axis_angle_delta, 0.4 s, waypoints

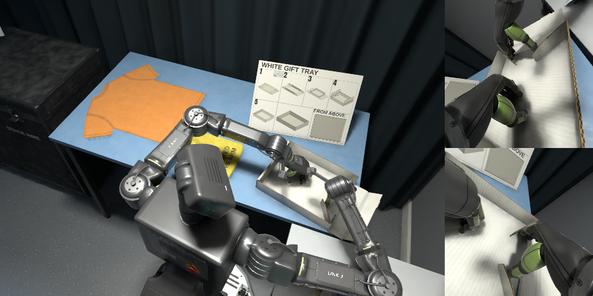R 436 -344 834, -1 -1 -100, 97 -23 0, 88, tips 15 -4 125, 21 99 126, 4 100 125, -12 102 122, -27 100 105. L 443 -197 817, 1 0 -100, -46 89 0, 32, tips 15 -23 124, 21 -69 125, 4 -70 125, -12 -72 121, -28 -74 110. Base. Camera -324 -269 1892, 56 29 -78, 48 -88 1

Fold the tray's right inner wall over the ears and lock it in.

right position: 0.1 0.0 0.0; rotation: 0.19 0.91 0.36 0.2; gripper: 8.8; thumb: 0.0 0.1 0.0; index: 0.0 0.1 0.0; middle: 0.0 -0.1 0.0; ring: 0.0 0.0 0.0; little: 0.0 0.1 -0.1
left position: 0.0 0.1 -1.0; gripper: 3.1; thumb: 0.1 -0.2 0.0; index: 0.0 -0.1 0.0; middle: 0.0 -0.1 0.1; ring: 0.0 0.0 0.0; little: 0.0 0.0 0.0
base: 0.0 0.0 0.0
